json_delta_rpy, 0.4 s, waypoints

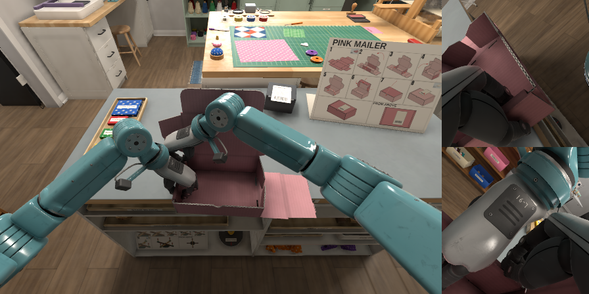R 500 111 888, 9 8 -99, 9 99 9, 0, tips 14 45 123, 22 51 125, 5 50 123. L 430 115 830, -1 18 -98, -1 98 18, 4, tips 15 -38 124, 21 -56 126, 4 -58 124. Base. Head 0 48. Camera 157 0 1331, 67 0 -74, 0 -100 0

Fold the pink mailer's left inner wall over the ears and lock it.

{"right": {"position": {"x": -0.9, "y": -3.8, "z": -17.6}, "rotation": {"roll": -1.1, "pitch": 0.8, "yaw": 0.0}, "thumb": {"thumb_x": 3.0, "thumb_y": 16.2, "thumb_z": -7.0}, "index": {"index_x": -1.8, "index_y": -13.9, "index_z": -5.9}, "middle": {"middle_x": 0.2, "middle_y": -3.3, "middle_z": -0.8}}, "left": {"position": {"x": 0.4, "y": -0.2, "z": 0.5}, "rotation": {"roll": 0.1, "pitch": 0.1, "yaw": -0.1}, "grip": 0.00, "thumb": {"thumb_x": 2.0, "thumb_y": -23.0, "thumb_z": -10.0}, "index": {"index_x": -1.0, "index_y": 18.0, "index_z": -8.0}, "middle": {"middle_x": 0.0, "middle_y": 5.0, "middle_z": -3.0}}, "base": {"forward": -0.1, "left": -0.1, "turn_left": 0.0}}
